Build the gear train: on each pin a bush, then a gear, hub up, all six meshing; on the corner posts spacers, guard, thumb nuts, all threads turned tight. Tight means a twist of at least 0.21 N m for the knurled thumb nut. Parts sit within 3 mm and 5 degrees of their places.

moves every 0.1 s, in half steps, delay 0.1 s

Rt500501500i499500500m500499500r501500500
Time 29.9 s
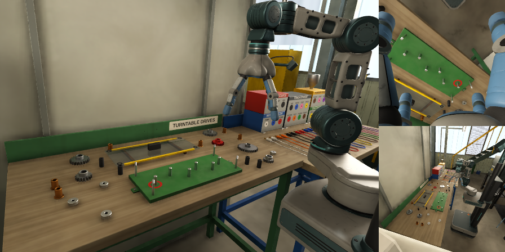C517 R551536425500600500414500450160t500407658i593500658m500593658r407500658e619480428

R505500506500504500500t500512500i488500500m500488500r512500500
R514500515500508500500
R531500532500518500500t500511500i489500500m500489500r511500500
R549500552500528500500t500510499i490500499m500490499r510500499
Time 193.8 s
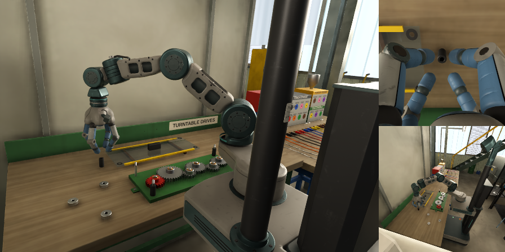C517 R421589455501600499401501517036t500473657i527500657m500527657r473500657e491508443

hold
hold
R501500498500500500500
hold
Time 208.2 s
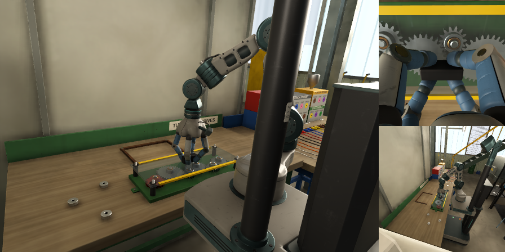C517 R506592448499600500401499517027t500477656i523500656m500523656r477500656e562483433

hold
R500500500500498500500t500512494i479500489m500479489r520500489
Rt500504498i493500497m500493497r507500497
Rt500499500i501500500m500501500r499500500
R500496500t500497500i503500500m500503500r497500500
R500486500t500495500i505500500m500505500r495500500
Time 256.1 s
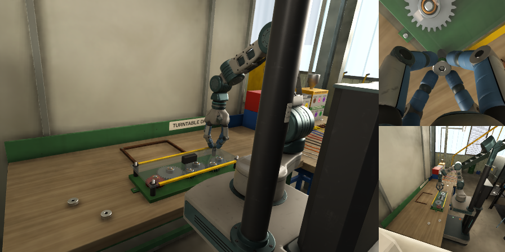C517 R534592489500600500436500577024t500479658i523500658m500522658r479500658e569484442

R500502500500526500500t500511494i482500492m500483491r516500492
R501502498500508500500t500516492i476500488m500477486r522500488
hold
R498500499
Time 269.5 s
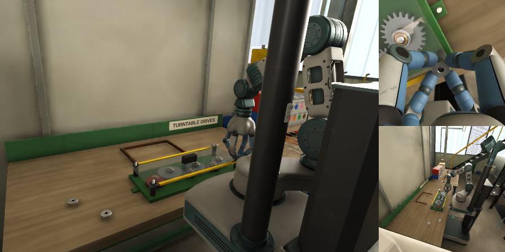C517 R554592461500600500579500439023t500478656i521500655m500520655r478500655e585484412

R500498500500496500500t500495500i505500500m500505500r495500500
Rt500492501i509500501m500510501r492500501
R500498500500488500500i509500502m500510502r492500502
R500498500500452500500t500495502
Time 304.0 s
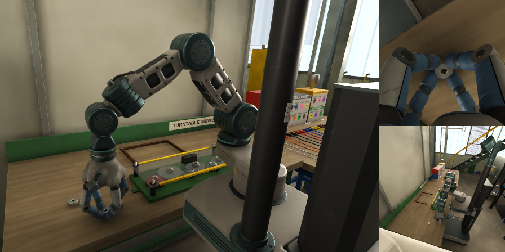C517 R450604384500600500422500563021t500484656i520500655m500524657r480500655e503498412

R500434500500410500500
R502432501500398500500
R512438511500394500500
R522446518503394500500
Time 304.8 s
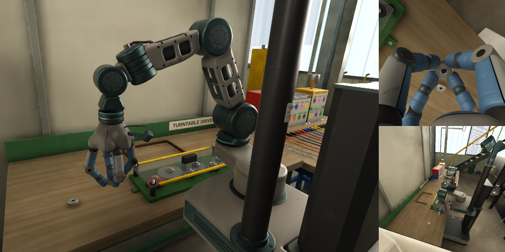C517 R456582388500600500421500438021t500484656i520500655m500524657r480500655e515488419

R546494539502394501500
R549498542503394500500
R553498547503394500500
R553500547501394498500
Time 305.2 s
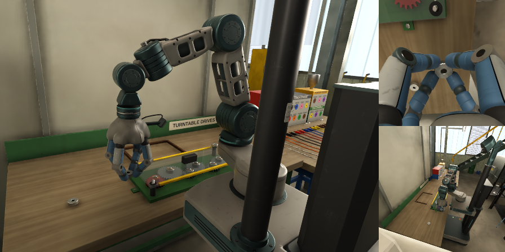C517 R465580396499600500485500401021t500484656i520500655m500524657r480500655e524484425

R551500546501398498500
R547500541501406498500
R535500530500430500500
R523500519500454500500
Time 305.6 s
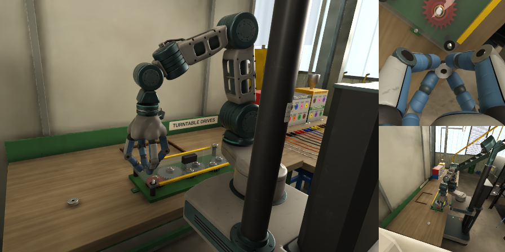C517 R475580406500600500554500416021t500484656i520500655m500524657r480500655e535482430

R510500510501478498500
hold
hold
hold
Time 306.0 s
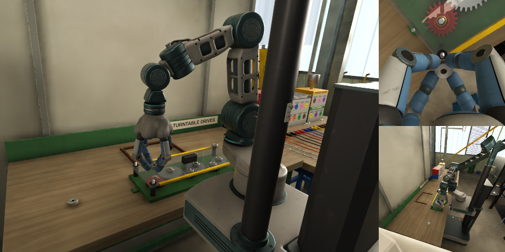C517 R478580408500600500571500429021t500484656i520500655m500524657r480500655e538481431

Rt500510495i485501492r515501492
R498502499500494500500
R498504499500484500500
R498510499500468500500
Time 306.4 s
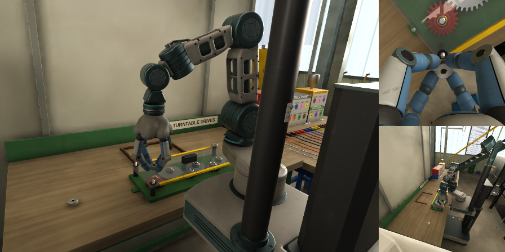C517 R478581408500600500573500431021t500484656i520500655m500524657r480500655e538481431

R500516497500446500500
R500520497500428500500i485501492r515501492
R498524499500416500500i485501492r515501492
R497524498499420502500i485501492r515501492
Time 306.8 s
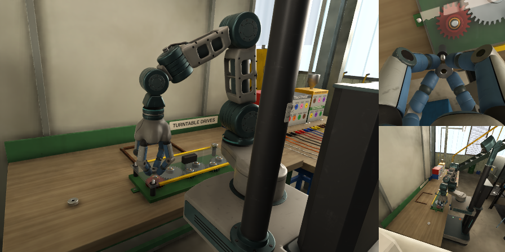C517 R478584408500600500594500466021t500484656i520500655m500524657r480500655e536481430

R500520497499430502500i485501492r515501492
R500516497502450501500i485501492r515501492e497506493
R500516500502474501500i485501492r515501492
R500516500500490500500i484501492r515501492
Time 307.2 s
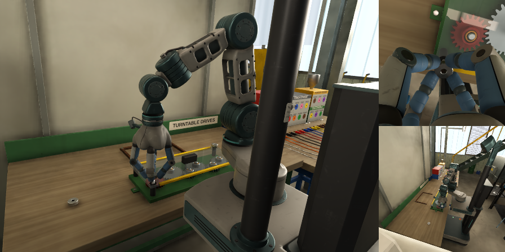C517 R478588407500600500600500510021t500484656i520500655m500524657r480500655e533482429

R500516500i484501492r515501492
R498512499i484501492m500477488r515501492
R500506500i485501492r515502492
Ri484501492m500478489r515502493
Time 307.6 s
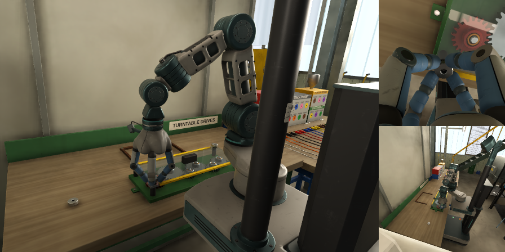C517 R478591407500600500599500512021t500484656i520500655m500524656r480500655e532483428

Ri484502492r515502492
Ri484502492r515502492
R498500499500508500500i485502492r515502492
R499500502500546500500i485502492r515502492
R499502502499588502500i484502491m500477488r515502492
R500502503499612502500i484502491m500478488r515502492
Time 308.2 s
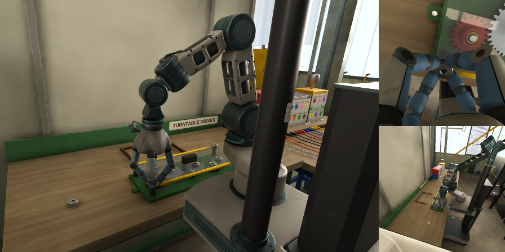C517 R478591408500600500600500500021t500484656i520500655m500524656r480500655e532483428

R500500503500616500500i484502491r515502492
R500500503500616500500i484502492m500478489r515502492
R502500501500616500500i484502492r515502492
R503500502500616500500i484502492r515502492
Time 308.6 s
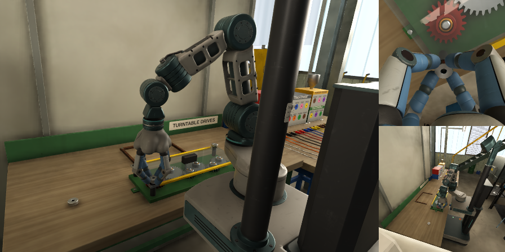C517 R478591408500600500569500428021t500484656i520500655m500524656r480500655e532483429

R502500501500616500500i484502491r515502492
R503500500500616500500i484502491r515502492
R503500500499616502500i484502491r515502492e510506497
R504500498499616502500i484502491r515502492
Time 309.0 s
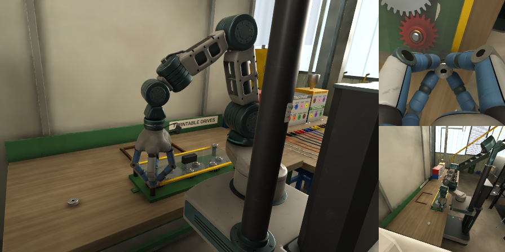C517 R479591408500600500494500400021t500484656i520500655m500524656r480500655e533483429

R502500497500616500500i484502491r515502492
R502500497498616499500i485502492m500478488r516502492
R501500496498616499500i485502492r516502492
R501500496499616502500t500510495i484502492r516502492
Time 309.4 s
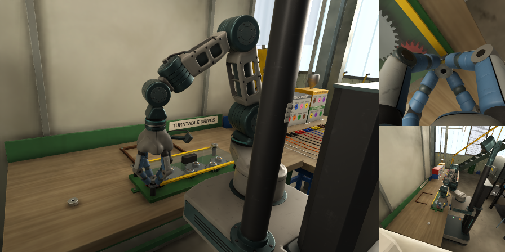C517 R479591408500600500422500437021t500484656i520500654m500524656r480500655e535484428

R501500496500616500500i485502492r516502492
R499500494500616500500i485502492r516502492e505506493
R498500496497616500500i484502492m499478489r516502492
R498500496497616500500i485502492r516502492
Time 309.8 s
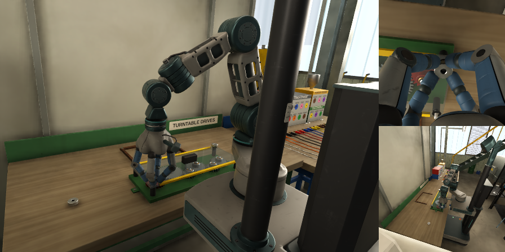C517 R480591407500600501401500515021t500484656i520500654m500523656r480500655e535485427

R498500496497614500500i484502492m499478489r516502492
R495500497500614500500i485502492m499478489r516502492
R495500497500616500500i485502492m499478489r516502492
R494500498500616500500i485502492m499478489r516502492
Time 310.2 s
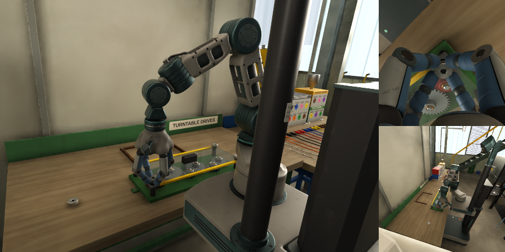C517 R479591407500600500444500583021t500484656i520500654m500524656r480500655e536486427

R496500499499616502500i485502492m499478489r516502492
R496500499499616502500i485502492m499478489r516502492
R494500501499616502500i484502492m499478489r516502492
R494500501499616502500i484502492m499478489r516502492
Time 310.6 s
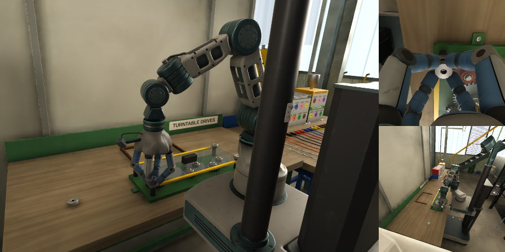C517 R478591407500600500523500597021t500484656i520500654m500524656r480500655e535486426

R496500502500608500500t500507497i488502494m499483492r512502494
R497500500500568500500t500502499i496501498m500494498r504501498
Rt500499500i501500500m500501500r499500500
R498498499499500502500t500497500i503500500m500503500r497500500
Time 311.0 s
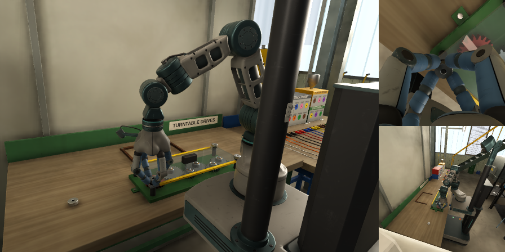C517 R478591407500600500580500559022t500483656i520500655m500524657r479500655e536487426

Rt500495500i505500500m500505500r495500500
R500500500500496500500t500486501i513500501m500510500r488500501
R502500501500488500500i510500502m500510500r491500502
R502500501500452500500i506500502m500505500
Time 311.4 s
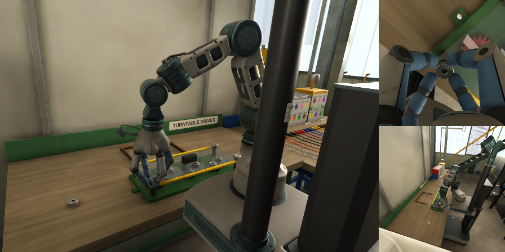C517 R478591407499600500580501560034t500477656i525500655m500530657r474500656e536487426

R502500501500412500500m500499500
R499500502500390500500t500498500i501500501
R500500500501384498500
R500500500502384501500
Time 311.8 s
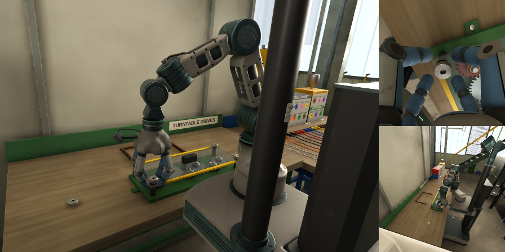C517 R478591407500600500540501592047t500468657i532500657m500534657r468500657e535486426

R500500500502386501500
R500500500500386500500e500500500
R500500500501386498500
R502500501501386498500
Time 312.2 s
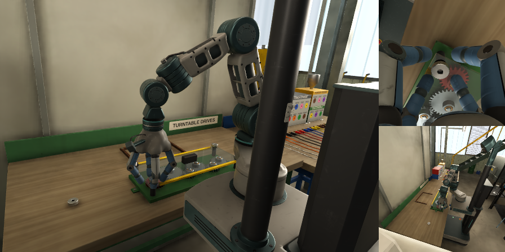C517 R478591407499600500459500591047t500467657i532500657m500533657r468500657e534485427

R500500500500386500500
R500500500500384500500
R500498500502384501500
R500500500502386501500
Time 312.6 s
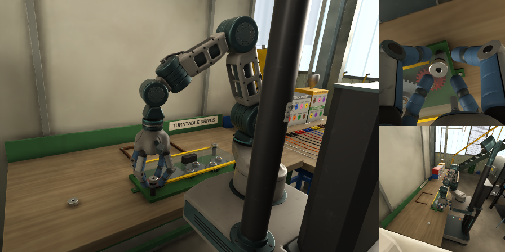C517 R478591407500600500405500532047t500467657i532500657m500533657r468500657e534485427

R498500499500386500500
R500500500501386498500
R500500500501386498500
R500500500502386501500
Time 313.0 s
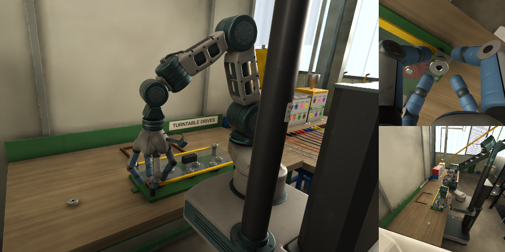C517 R478591407500600500412499453047t500467657i532500657m500533657r468500657e533484428

R500500500502384501500
R500500500502384501500
R500500500501386498500
R500500500501386498500e501504498
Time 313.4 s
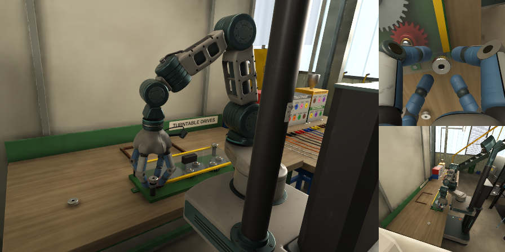C517 R478591407499600500475500403047t500467657i532500657m500533657r468500657e532483428

R500500500500386500500
R502498501500386500500
R500500500502386501500t500504500i496500500m500496500r504500500
R500500500502384501500
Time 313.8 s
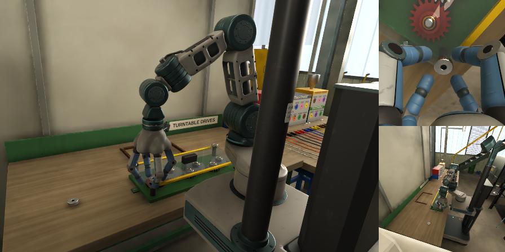C517 R478591407500600500553500415047t500467657i532500657m500533657r468500657e532483428

R500500500500384500500t500501500i499500500m500499500r501500500
R500500500500386500500t500503499i494500498m500494498r507500498
R500500500500394500500t500499500i499500500m500501500r501500500
R500500500500430500500t500505498i492500497m500492497r509500497
